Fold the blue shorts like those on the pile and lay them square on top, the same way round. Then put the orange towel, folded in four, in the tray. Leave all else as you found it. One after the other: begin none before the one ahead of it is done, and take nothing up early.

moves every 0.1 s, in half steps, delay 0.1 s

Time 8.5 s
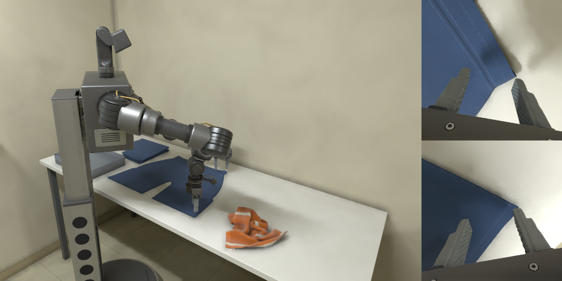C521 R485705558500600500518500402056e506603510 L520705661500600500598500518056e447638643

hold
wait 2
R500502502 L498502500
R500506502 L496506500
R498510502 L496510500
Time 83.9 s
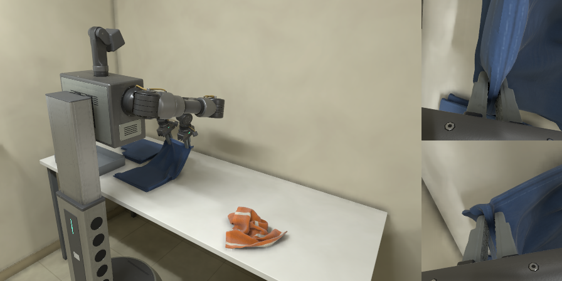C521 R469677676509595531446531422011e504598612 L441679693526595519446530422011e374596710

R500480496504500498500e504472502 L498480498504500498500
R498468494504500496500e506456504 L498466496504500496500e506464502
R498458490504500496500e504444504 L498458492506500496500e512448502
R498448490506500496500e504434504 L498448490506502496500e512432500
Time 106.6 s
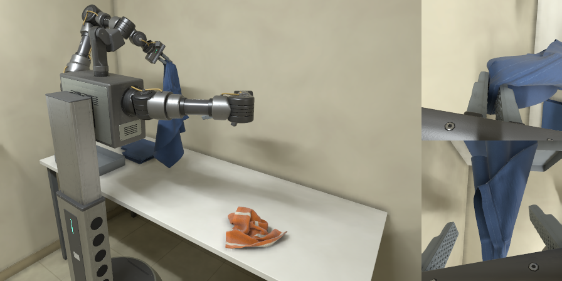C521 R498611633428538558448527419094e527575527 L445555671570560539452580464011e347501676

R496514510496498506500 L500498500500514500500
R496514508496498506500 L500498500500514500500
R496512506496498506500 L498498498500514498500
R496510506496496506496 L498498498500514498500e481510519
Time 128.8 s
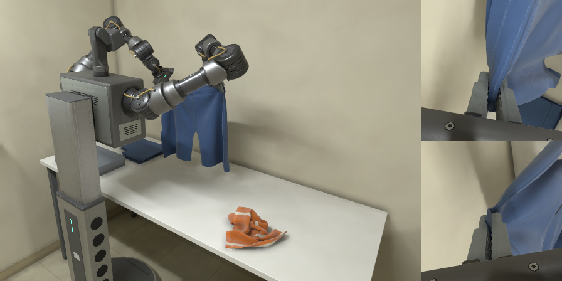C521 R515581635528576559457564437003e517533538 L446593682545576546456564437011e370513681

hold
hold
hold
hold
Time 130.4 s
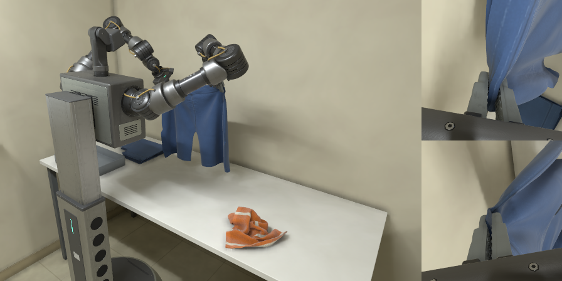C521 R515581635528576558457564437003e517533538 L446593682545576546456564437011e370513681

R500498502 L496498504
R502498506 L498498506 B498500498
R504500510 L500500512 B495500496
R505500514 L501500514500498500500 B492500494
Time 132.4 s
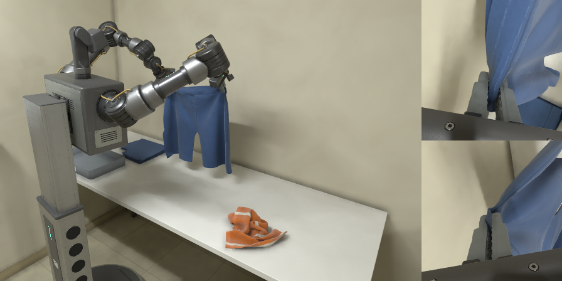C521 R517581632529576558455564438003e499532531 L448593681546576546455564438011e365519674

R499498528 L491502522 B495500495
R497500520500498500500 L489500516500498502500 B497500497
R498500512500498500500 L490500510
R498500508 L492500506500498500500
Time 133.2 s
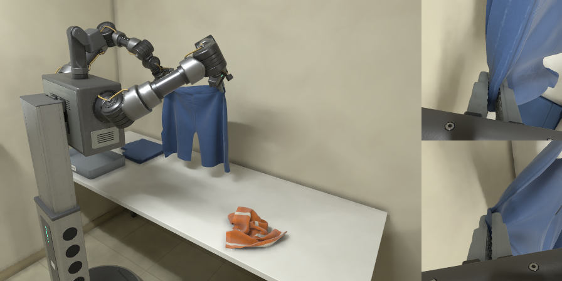C521 R515581635528576559457565437003e496532533 L446593683546576546456564437011e363520674

hold
hold
R508500512502500498500 L508498512502500500500
R517500527 L517498527504500498500
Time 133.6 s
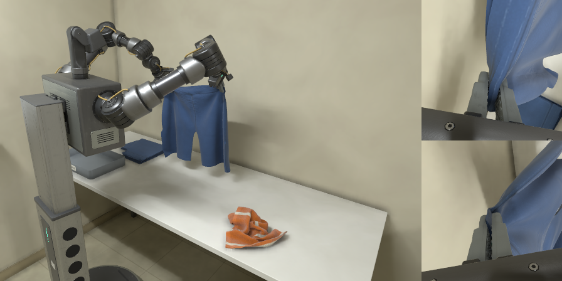C521 R515581635528576559457565437003e496532533 L446593683545576546457564437011e363519674

R528500543504500498500 L528500541504500496500
R536502556506500496500 L536502554506500496500
R540504560508500494500 L540504560506500496500
R540506560508500494500 L540506562508500494500e518524509
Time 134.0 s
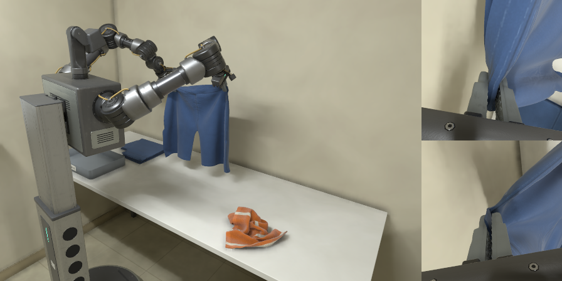C521 R520581643529574560458567439003e496533540 L451593690547574548458567438011e365523676

R536508556510500494500 L538508556510500492500e518524509
R532510549510500494500 L534508549510500494500e518524509
R528512541510500494500 L530512543508500494500e516524509
R523512535508500494500 L527514537508502494500
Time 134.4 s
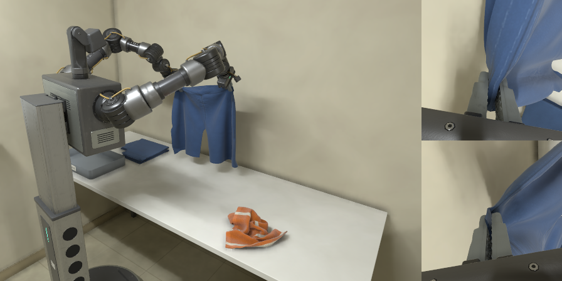C521 R528583655532570564460571442003e496538549 L460595701549570553460571442011e369528678

R519516529508500494500 L521516531510502494500
R513516523508500494500 L515516523510500494500
R509518514510500494500 L509516514508500494500
R504520506508500494500 L506520508506500494500
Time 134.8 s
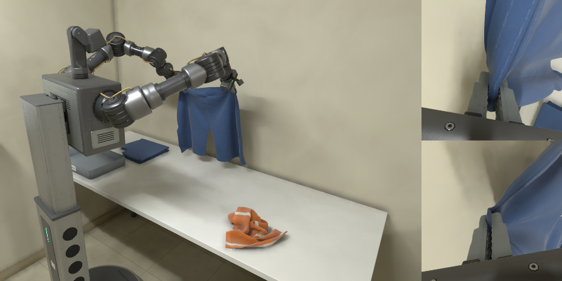C521 R533587662535564568463576447003e497543553 L465599708552564557463577447011e372533679

R500528498 L500528502
R494536492500500500500e508512494 L496538496500500500500
R490548488498500502500e508514490 L492548490498500502500
R489552484498500502500 L491552486498500502500
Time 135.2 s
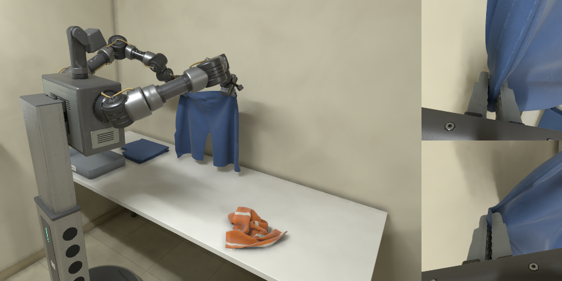C521 R533593661536562570465578449003e499546552 L465605709553562558465578449011e373537681

R487552479496500502500 L487552483496500504500
R487546477496500502500 L487544483e508514502
R483542475496500504500 L487542479496500504500
R481538473496500504500 L485538477494500504500
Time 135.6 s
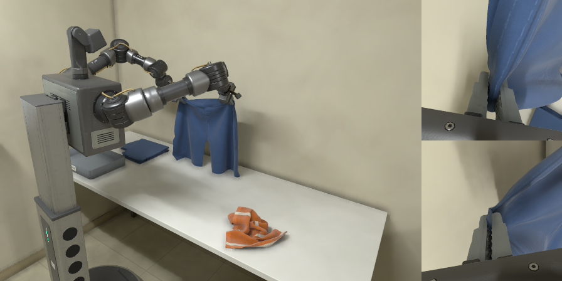C521 R531603658535564568463576447003e501550549 L463615706552564556463576447011e375541682

R479534469494500504500 L483534477494500504500
R477536469494500504500 L481534475494500504500
R477534465494500504500 L479534471494500504500
R475534463494500504500 L479530469494500504500
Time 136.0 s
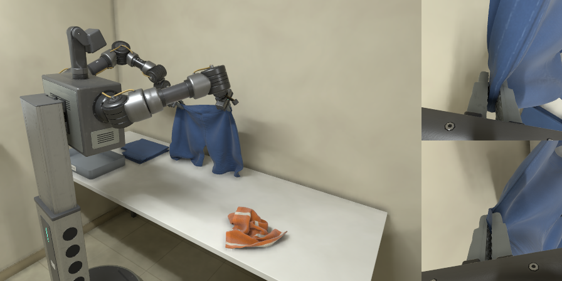C521 R526611652533568566461573444003e503552545 L460623701550568554461573444011e376544683

R474530461494500504500 L477528467494500504500
R472528459494500504500e505498474 L475526467494500504500e506500496
R474522459496500504500 L477522467496500504500
R476518461496500504500 L477516469496500504500
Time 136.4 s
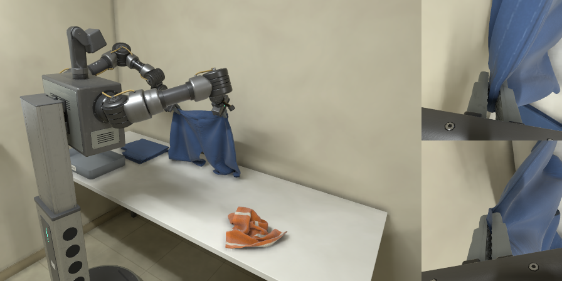C521 R520618643531572562459569441003e505553539 L455630694548572550459569441011e377545683

R479516467496500504500 L481512473496500504500
R485510477 L487508481
R490504488498500502500 L492506490
hold
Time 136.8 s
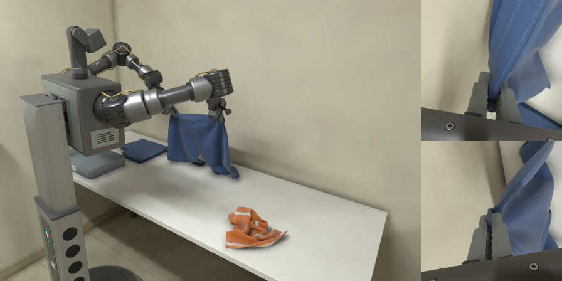C521 R517621638530573561458567440003e505554536 L451632689547574549458567439011e377545682

hold
hold
hold
hold
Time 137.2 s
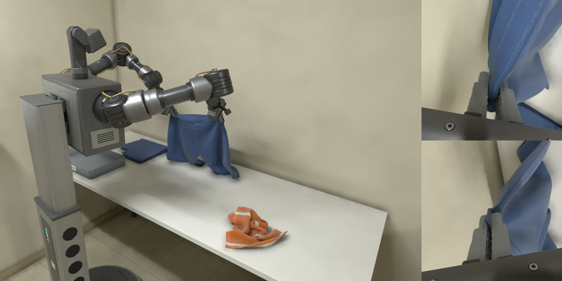C521 R516621637529574561457567439003e505554536 L451633689547574549458567439011e377545682

hold
R500500500
hold
hold
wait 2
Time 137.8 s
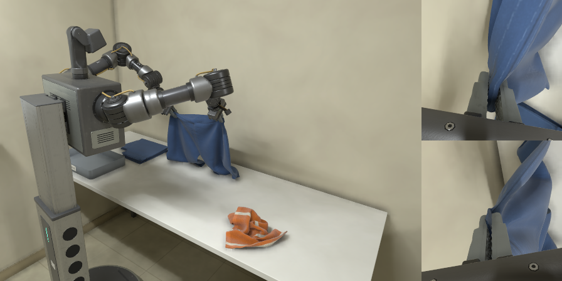C521 R516621638529574561457567439003e505554536 L451633689547574549458567439011e377545682

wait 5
R496504494 L496504496
R491510486498500500500 L492510488498500502500
R485520477496500502500 L487520479496500504500
R481526473496500504500 L483526475496500504500
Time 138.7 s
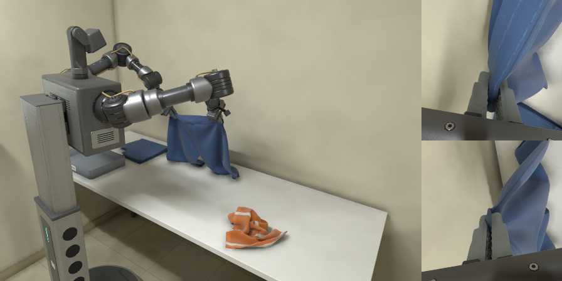C521 R515624635529575560457566438003e506555535 L450635687546575548457566438011e378546682

R477532467496500504500 L479530471496498502500
R477534463496500504500e505508482 L477532467496500504500
R475536463494500504500 L475534465494500504500
R475536463494500504500 L475536467494500504500
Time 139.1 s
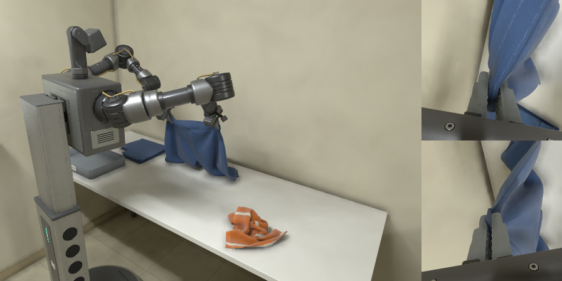C521 R510631628527577557455563436003e507557532 L446641680544577545455563436011e380549682

R475538463494498504500 L475536467494500504500
R475538463496498504500 L477536467496500504500e518514491
R474538461496500504500 L477536465496500504500e518516491
R476536461494500504500 L477532465496500504500e516514491
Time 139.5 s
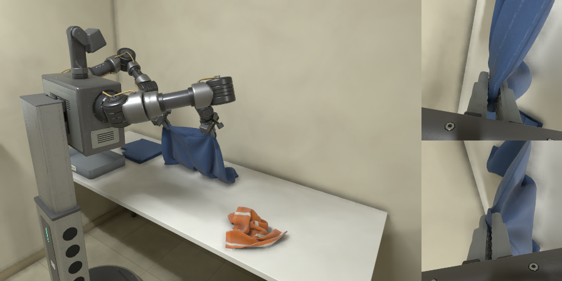C521 R505639621525580555454560434003e508560529 L441649674542580543454559434011e383553681

R475536463494500504500 L475534465494500504500e516516491
R475536465494500504500 L475534467494500504500e516520493
R473536463494500504500 L475536467494500504500
R475536463494500504500 L477534467496500504500
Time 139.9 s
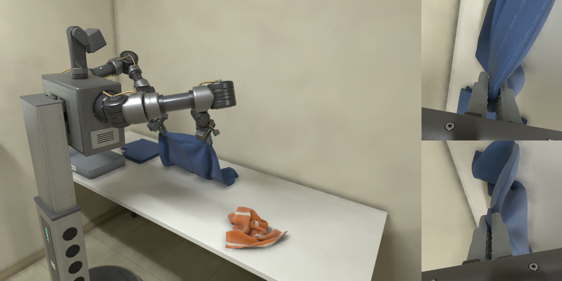C521 R500645614523582552453556432003e508563527 L437655668540582540453556432011e386556679

R476538461496500504500 L475536467496500504500
R476536461496500504500 L475534465494500504500
R476536461494500504500e502516492 L477534465494498504500
R473536463494500504500e502514496 L477534467496500504500
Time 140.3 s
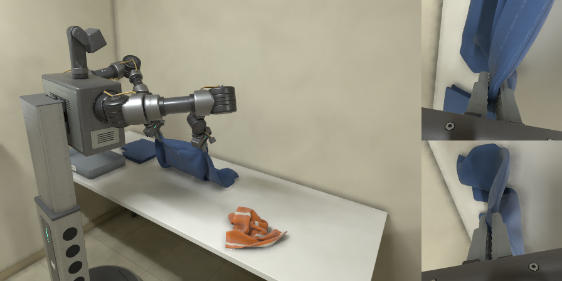C521 R495654606521585548451552430003e509568524 L431663660538585536451552429011e390563677

R473536465494500504500e502518496 L475534467496500504500
R475538463494500504500e502520492 L475534467494500504500
R475538463496500504500e502520492 L475534465494500504500
R475536463496500504500e502522490 L475534465494500504500
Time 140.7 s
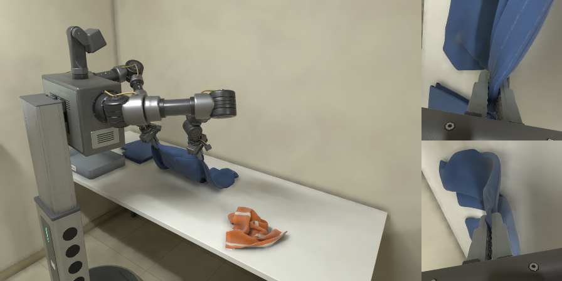C521 R490661599519587545450548428003e510571523 L427670654536587533450548428011e393567675

R475536463494500504500 L475534465496500504500
R475536463494500504500 L477534467496500504500
R475536463494500504500 L477534467494500504500
R475536463496500504500 L475534465494500504500
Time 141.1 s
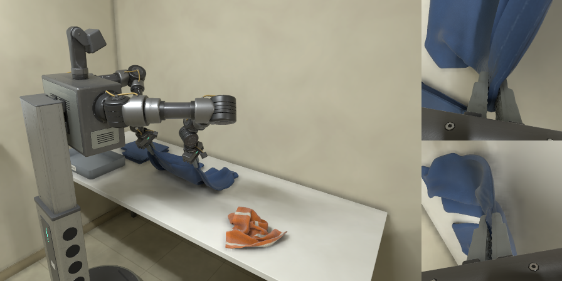C521 R485669592517589542449544426003e510575521 L422677647534589530449544426011e397573672

R473536463496498504500 L475534465494500504500e515528481
R475536463494500504500e501544478 L475532465496500504500
R477534465494500504500e499538482 L479530467496500504500
R479530469496500504500 L481528471496500504500
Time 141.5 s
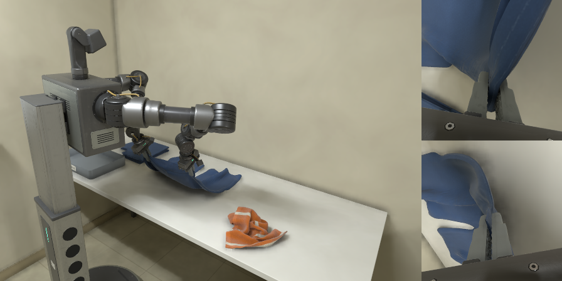C521 R479677584514591538448540425003e510585517 L417685639531591527448540425011e401581667

R483524475 L483524479
R487516483498500502500 L487514485498500502500
R492508492 L492506492
hold
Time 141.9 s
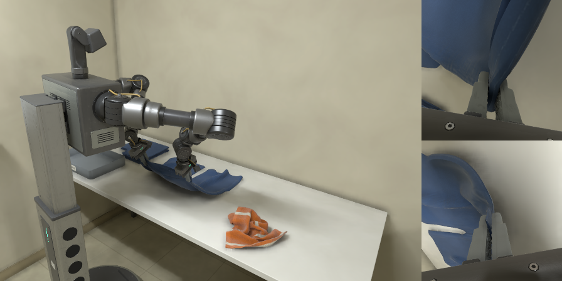C521 R476681580513592537447538424003e509588515 L414688636530592525447538424011e402585665

R500500498 L500500500
hold
hold
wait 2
R496504494 L496504496498500500500
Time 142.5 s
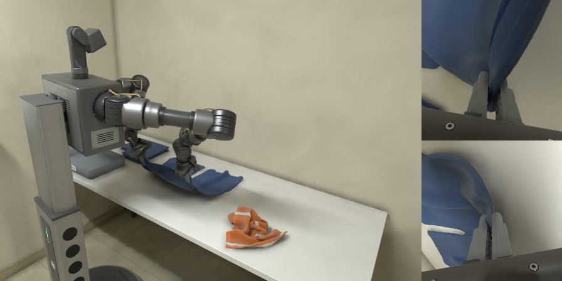C521 R476681580513592537447538424003e509588515 L414688635530592525447538424011e402585665

R492510488498500502500 L492510490
R487518479496500502500 L487516481496500502500
R483522475496500504500 L483520477496500504500
R479528471496500504500 L481524473496500504500
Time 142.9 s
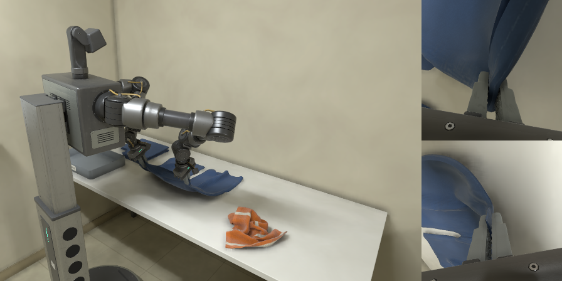C521 R474685576512593535447536423003e509590514 L412691632529593523447535423011e402589664

R477532467494500504500 L479526471496500504500
R477536465494500504500 L479528471494500504500e494542498
R479536467494500504500 L481528473494500504500e486552507
R479538471494500504500 L481528475494500504500e486548505
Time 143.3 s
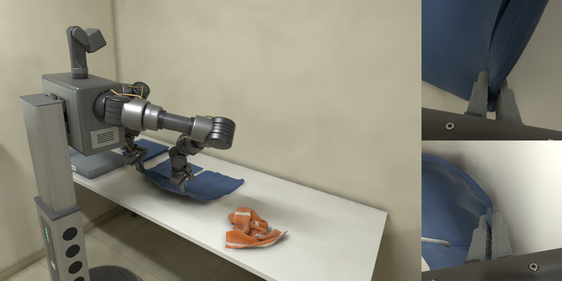C521 R470691571510594532446532422003e508595512 L409696627526594520446532422011e402594662

R479538471494500504500e489540478 L481528475494500504500
R481540471494500506500 L481528473494500504500
R483540471494500506500 L483530473492500506500
R483538475494500506500 L485528475492500506500
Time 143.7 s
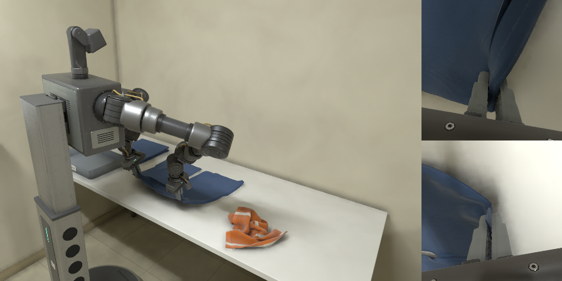C521 R466699565507596527445526421003e506602508 L405702622524596516445527421011e400603663

R485534479494500504500 L487524481494500504500
R489526484494500504500 L488520488496500502500
R492520488 L490514490496500502500e484526509
L496506494
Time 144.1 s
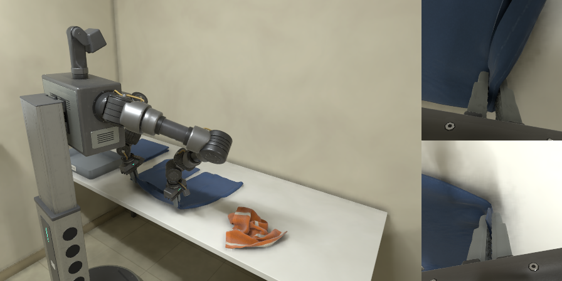C521 R463706561504597524444522420003e505606507 L402707618521597512444522420011e398609663

L498502498
R498498500
hold
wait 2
L498500498498500504506
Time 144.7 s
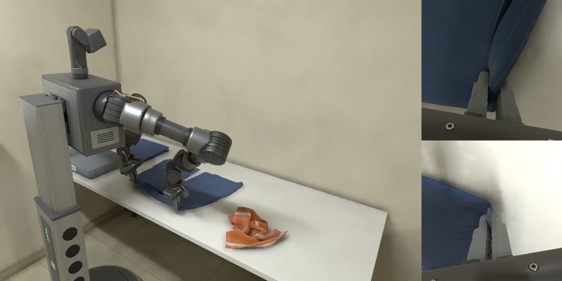C521 R463707560504597523444521420003e505607507 L402708618521597511444521420011e396611664

L498502496496500506513
L496502496494498508500
L494504492494498512516
R500500500 L492504490491500514500
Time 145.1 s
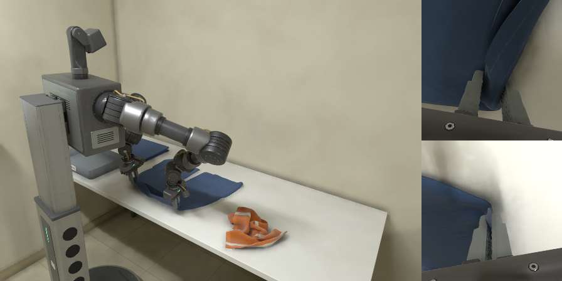C521 R463707560504597523444521420003e505607507 L401708617516598508444516419030e395611665

L491506486489500514504
L487512485487500513500
L485516483487500513500
L481514481492500510500
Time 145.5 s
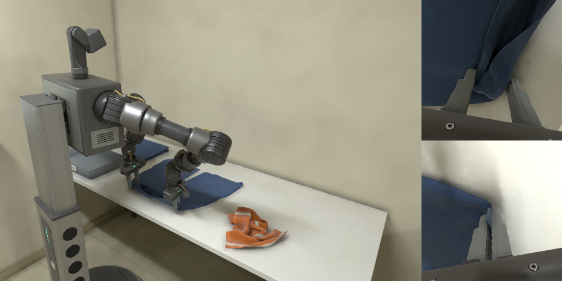C521 R463707560504597523444521420003e505607507 L399710614506600501443504418042e393612668

L479508477
L479504475
L477502475
L475502475
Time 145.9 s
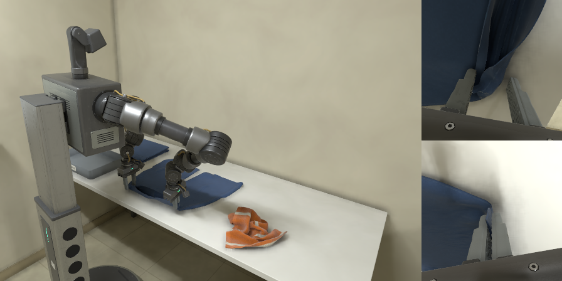C521 R463707560504597523444521420003e505607507 L395712609503600499443501418042e393616666

L477502477
L477502477
L477502477e511508482
L477502477
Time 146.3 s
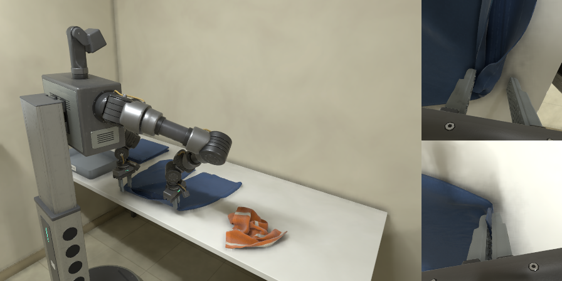C521 R463707560504597523444521420003e505607507 L391712605503600499443501418042e394618663

L477502475
L473502475
L471500473
L473500475
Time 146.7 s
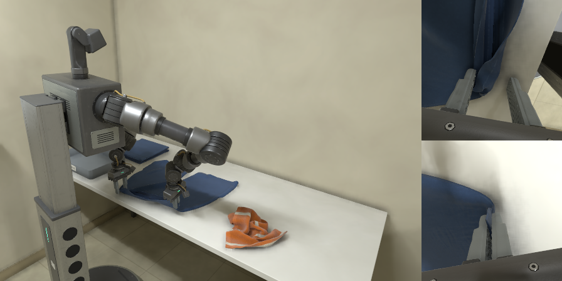C521 R463707560503597523444521420003e505607507 L385712599504600499443501418042e396621656

L475500477
L481496485
L486490491498498502500
L490478496
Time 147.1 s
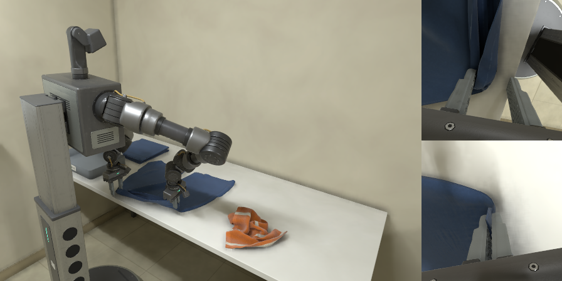C521 R463707560503597523444521420003e505607507 L382711596504600499443501418042e398622652

L494470498
L498466500
L500470502500500500503
L502472504
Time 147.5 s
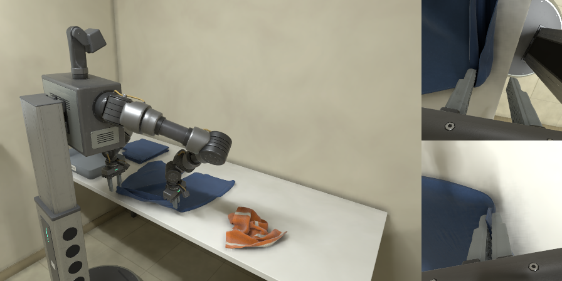C521 R463707560504597523444521420003e505607507 L381704596503600498443500418042e401618651

L504474506
L506474510500500498500
L506474512
L509474514
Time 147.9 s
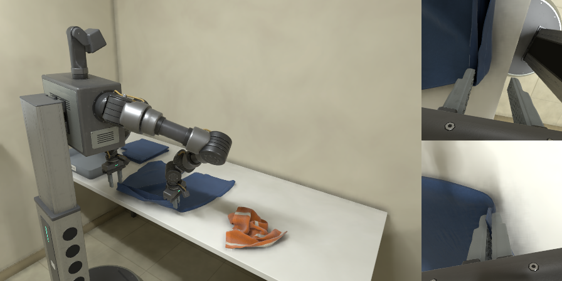C521 R463707560504597523444521420003e505607507 L382700597504600498443500418045e402614652

L511474516498500500500
L513476519
L513478521500500498504e501466524
L515478525500500498500
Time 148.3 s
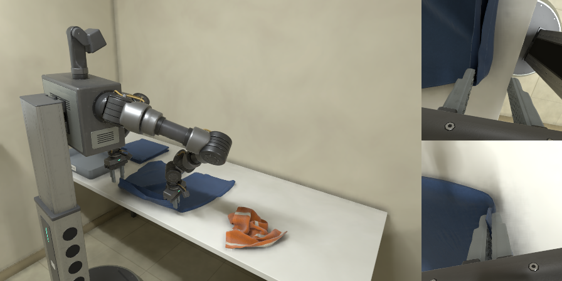C521 R463707560504597523444521420003e505607507 L384695601504600497443500418045e402608656

L515478527
L517480527
L517484523
L513488521
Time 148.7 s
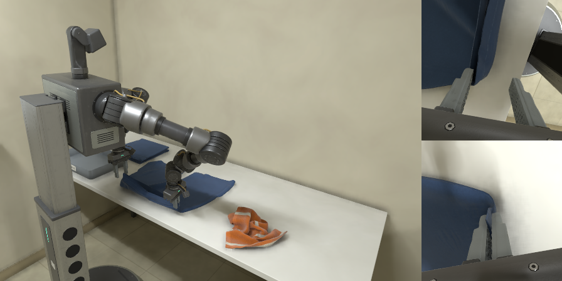C521 R463707560504597523444521420003e505607507 L388690606505600497443500418049e400601664

L509492514498500498500
L506496508
L502498504
hold
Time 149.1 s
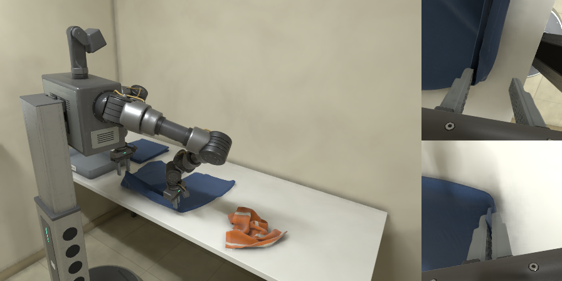C521 R463707560504597523444521420003e505607507 L390689608506600496443500418049e398600667

hold
hold
hold
hold
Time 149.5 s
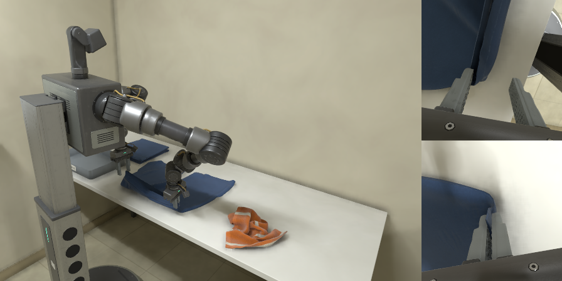C521 R463707560504597523444521420003e505607507 L390689608506600496443500418049e398599667

hold
hold
L496502496500500502496
L490504492500500502486
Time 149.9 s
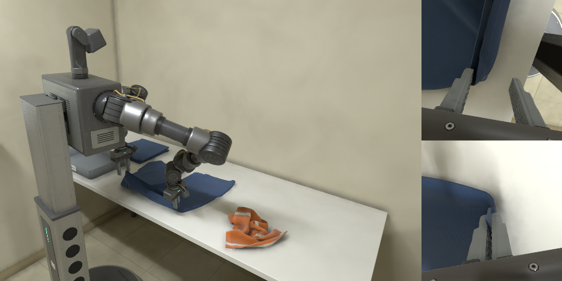C521 R463707560504597523444521420003e505607507 L389689608506600496443500418047e398600667

L485506483498500504500
L481508479496500506492
L479512475494500506500
L479514473494500506500
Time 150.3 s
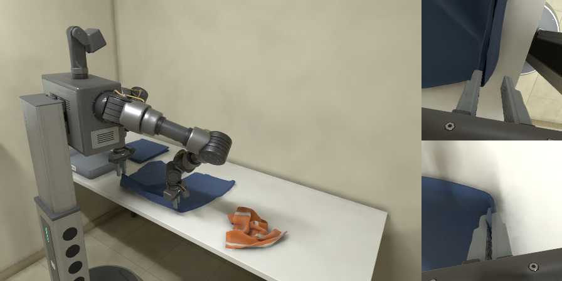C521 R463707560504597523444521420003e505607507 L386690605503600494443496418027e399602665

L479518473494500508500
L479520475494500508500
L479524477494500508500
L481524477492500508497
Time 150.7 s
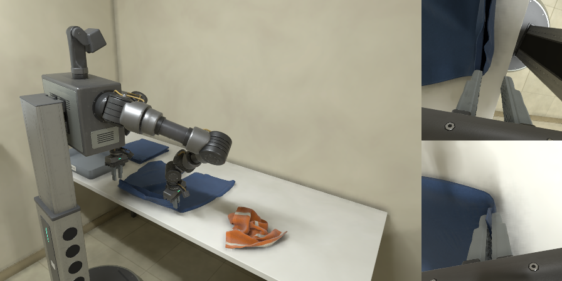C521 R463707560504597523444521420003e505607507 L382694599498599489443490418027e398608664

L481526477492500506500
L481526479492500506500
L481528481494500506500
L485530483494500506500
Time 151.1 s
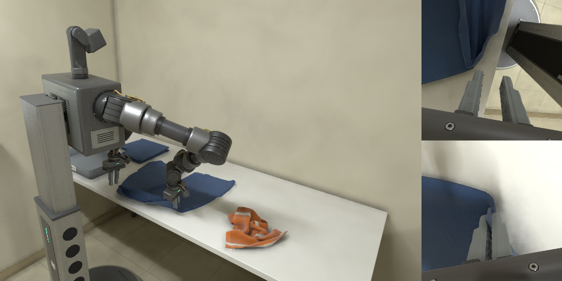C521 R463707560504597523444521420003e505607507 L377701595492598483444482419024e393617664

L487534485494500504500
L489536486492500504500
L485528483492500504500
L483514481492500506500
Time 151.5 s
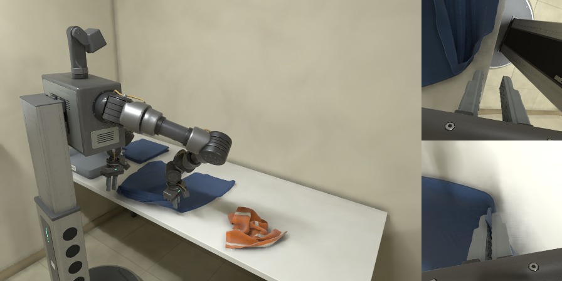C521 R463707560504597523444521420003e505607507 L375707592490597479445477420024e389623665

L485498483492500506500
L488486488494500504503e500496506
L492472494496500502500e512480504
L496462500498500500505
